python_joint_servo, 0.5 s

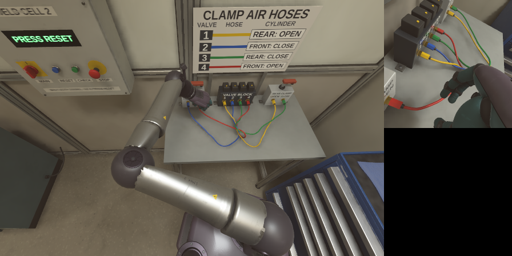R joints -84 77 -83 83 43 68 90, 533 267 144, 21 10 -97, 25 -97 -5, 30, tips 15 24 124, 24 69 125, 6 70 125, -10 40 66, -22 40 59. Torso joints 741. Base. Camera 9 174 762, 52 13 -84, 25 -97 0
arm.servo_j([-1.458, 1.347, -1.441, 1.455, 0.748, 1.181, 1.575])
arm.gripper.move(0.030)
arm.move_thumb(0.015, 0.024, 0.124)
arm.move_index(0.024, 0.069, 0.125)
arm.move_middle(0.006, 0.070, 0.125)
arm.move_ring(-0.010, 0.040, 0.066)
arm.move_little(-0.022, 0.040, 0.059)
torso.move(0.741)
base.move(0.000, 0.000, 0.000)

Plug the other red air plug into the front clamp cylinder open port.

arm.servo_j([-1.722, 1.298, -1.531, 1.792, 0.803, 0.986, 1.540])
arm.gripper.move(0.031)
arm.move_thumb(0.016, 0.024, 0.124)
arm.move_little(-0.021, 0.039, 0.060)
